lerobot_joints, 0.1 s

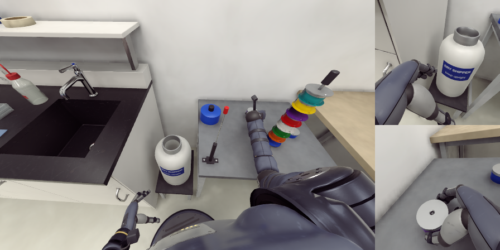R joints 11 25 22 80 -21 -56 110, 538 -653 478, 71 -23 -67, -31 -95 0, 60, tips 14 10 124, 24 85 125, 6 85 125, -9 40 60, -21 40 54. L joints -44 26 -21 134 -2 -33 59, 262 80 432, 11 -63 -77, -98 -18 0, 96, tips 15 12 123, 21 -106 124, 4 -106 125, -13 -107 122, -28 -104 102. Torso joints 649. Base. Head -21 49. Camera 124 -29 1057, 61 -24 -75, -36 -93 0
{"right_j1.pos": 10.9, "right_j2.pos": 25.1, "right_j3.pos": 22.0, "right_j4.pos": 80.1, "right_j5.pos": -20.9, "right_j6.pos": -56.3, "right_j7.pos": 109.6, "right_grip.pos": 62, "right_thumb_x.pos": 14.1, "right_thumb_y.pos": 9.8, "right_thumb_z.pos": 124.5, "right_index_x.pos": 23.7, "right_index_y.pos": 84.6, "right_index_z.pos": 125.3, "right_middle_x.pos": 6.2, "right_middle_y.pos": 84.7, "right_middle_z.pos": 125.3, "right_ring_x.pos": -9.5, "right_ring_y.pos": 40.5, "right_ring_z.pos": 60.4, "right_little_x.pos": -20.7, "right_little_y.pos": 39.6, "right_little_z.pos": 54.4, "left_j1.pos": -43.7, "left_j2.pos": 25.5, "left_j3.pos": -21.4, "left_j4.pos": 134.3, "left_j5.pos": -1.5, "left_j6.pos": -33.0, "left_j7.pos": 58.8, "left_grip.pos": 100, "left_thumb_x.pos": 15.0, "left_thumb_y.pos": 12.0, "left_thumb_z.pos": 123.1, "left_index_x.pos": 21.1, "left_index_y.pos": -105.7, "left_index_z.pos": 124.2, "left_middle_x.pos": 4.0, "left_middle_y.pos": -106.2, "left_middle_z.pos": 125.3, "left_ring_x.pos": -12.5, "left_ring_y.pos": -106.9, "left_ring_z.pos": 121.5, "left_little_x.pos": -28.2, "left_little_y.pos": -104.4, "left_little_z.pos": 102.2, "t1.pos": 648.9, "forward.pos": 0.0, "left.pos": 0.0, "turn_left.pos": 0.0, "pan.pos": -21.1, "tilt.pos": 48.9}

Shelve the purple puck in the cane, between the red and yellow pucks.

{"right_j1.pos": 6.8, "right_j2.pos": 26.1, "right_j3.pos": 23.5, "right_j4.pos": 89.0, "right_j5.pos": -14.8, "right_j6.pos": -59.1, "right_j7.pos": 104.4, "right_grip.pos": 47, "right_thumb_x.pos": 16.9, "right_thumb_y.pos": 34.1, "right_thumb_z.pos": 121.4, "right_index_x.pos": 22.7, "right_index_y.pos": 72.1, "right_index_z.pos": 124.5, "right_middle_x.pos": 6.2, "right_middle_y.pos": 72.1, "right_middle_z.pos": 123.2, "right_ring_x.pos": -9.5, "right_ring_y.pos": 40.4, "right_ring_z.pos": 57.4, "right_little_x.pos": -20.7, "right_little_y.pos": 39.6, "right_little_z.pos": 52.4, "left_j1.pos": -43.9, "left_j2.pos": 25.5, "left_j3.pos": -21.4, "left_j4.pos": 134.3, "left_j5.pos": -1.6, "left_j6.pos": -32.8, "left_j7.pos": 58.8, "left_grip.pos": 100, "left_thumb_x.pos": 15.0, "left_thumb_y.pos": 12.0, "left_thumb_z.pos": 123.1, "left_index_x.pos": 21.1, "left_index_y.pos": -105.7, "left_index_z.pos": 124.2, "left_middle_x.pos": 4.0, "left_middle_y.pos": -106.2, "left_middle_z.pos": 125.3, "left_ring_x.pos": -12.6, "left_ring_y.pos": -106.9, "left_ring_z.pos": 121.5, "left_little_x.pos": -28.2, "left_little_y.pos": -104.4, "left_little_z.pos": 102.2, "t1.pos": 649.0, "forward.pos": -0.3, "left.pos": 0.0, "turn_left.pos": 0.0, "pan.pos": -21.1, "tilt.pos": 48.9}
